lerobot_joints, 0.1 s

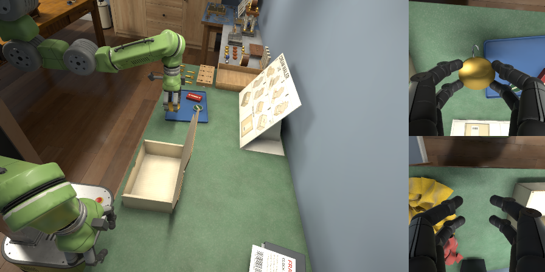R joints 21 -23 95 42 72 -150 -46, 472 -305 954, 7 15 -99, -2 99 14, 40, tips 19 -28 147, 18 28 147, -18 28 147, -18 -28 147. L joints 6 -5 82 34 53 -139 -43, 547 249 931, 4 1 -100, 0 100 1, 42, tips 18 29 146, 18 -29 146, -18 -29 146, -18 29 146. Torso joints 693. Base. Camera 661 -483 1495, 4 71 -70, 99 7 12
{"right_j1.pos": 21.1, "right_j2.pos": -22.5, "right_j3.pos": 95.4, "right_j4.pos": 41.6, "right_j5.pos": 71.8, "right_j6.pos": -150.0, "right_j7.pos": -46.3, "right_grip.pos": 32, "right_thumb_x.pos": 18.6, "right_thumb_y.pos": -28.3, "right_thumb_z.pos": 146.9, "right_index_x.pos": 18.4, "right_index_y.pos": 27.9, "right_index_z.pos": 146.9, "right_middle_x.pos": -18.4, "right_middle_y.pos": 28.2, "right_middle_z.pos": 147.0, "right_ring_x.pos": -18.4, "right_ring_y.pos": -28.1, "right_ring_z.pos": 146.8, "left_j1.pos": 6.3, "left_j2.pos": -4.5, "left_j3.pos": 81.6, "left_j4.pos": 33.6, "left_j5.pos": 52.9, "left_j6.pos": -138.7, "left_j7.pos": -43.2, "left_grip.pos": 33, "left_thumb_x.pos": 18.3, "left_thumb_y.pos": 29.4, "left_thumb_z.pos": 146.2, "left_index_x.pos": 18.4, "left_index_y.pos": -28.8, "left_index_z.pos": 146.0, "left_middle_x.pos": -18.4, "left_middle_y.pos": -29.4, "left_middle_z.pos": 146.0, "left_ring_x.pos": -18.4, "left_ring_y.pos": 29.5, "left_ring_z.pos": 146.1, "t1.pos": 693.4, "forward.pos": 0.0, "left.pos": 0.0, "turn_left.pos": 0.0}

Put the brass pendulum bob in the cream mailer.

{"right_j1.pos": 21.2, "right_j2.pos": -22.6, "right_j3.pos": 95.4, "right_j4.pos": 41.7, "right_j5.pos": 71.8, "right_j6.pos": -149.9, "right_j7.pos": -46.4, "right_grip.pos": 32, "right_thumb_x.pos": 18.6, "right_thumb_y.pos": -28.4, "right_thumb_z.pos": 146.9, "right_index_x.pos": 18.4, "right_index_y.pos": 28.0, "right_index_z.pos": 146.9, "right_middle_x.pos": -18.4, "right_middle_y.pos": 28.3, "right_middle_z.pos": 146.9, "right_ring_x.pos": -18.4, "right_ring_y.pos": -28.2, "right_ring_z.pos": 146.8, "left_j1.pos": -1.2, "left_j2.pos": -9.9, "left_j3.pos": 87.2, "left_j4.pos": 34.0, "left_j5.pos": 52.9, "left_j6.pos": -138.6, "left_j7.pos": -36.2, "left_grip.pos": 22, "left_thumb_x.pos": 18.1, "left_thumb_y.pos": 19.0, "left_thumb_z.pos": 143.6, "left_index_x.pos": 18.4, "left_index_y.pos": -13.4, "left_index_z.pos": 142.3, "left_middle_x.pos": -18.4, "left_middle_y.pos": -13.0, "left_middle_z.pos": 141.6, "left_ring_x.pos": -18.4, "left_ring_y.pos": 12.4, "left_ring_z.pos": 141.6, "t1.pos": 693.5, "forward.pos": 0.1, "left.pos": 0.0, "turn_left.pos": 0.0}
